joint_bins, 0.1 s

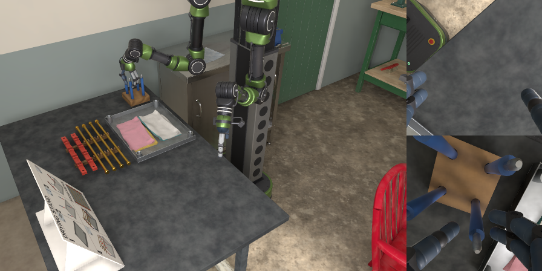R joints 17 -3 122 -29 -90 -139, 432 -382 932, 0 0 -100, -42 91 0, 35, tips 0 -26 145, 12 25 146, -12 26 147. L joints 24 -13 137 -13 -86 -163, 369 375 962, 1 0 -100, 71 70 0, 113, tips 0 66 146, 12 -64 146, -12 -64 147. Torso joints 654. Base. Camera 1122 1303 1918, -46 -65 -61, -82 58 0

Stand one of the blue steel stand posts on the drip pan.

128 128 128 128 128 128 61 128 131 128 128 125 128 128 124 128 128 128 128 128 128 128 228 128 128 128 128 128 128 128 128 128 128 128 128 128
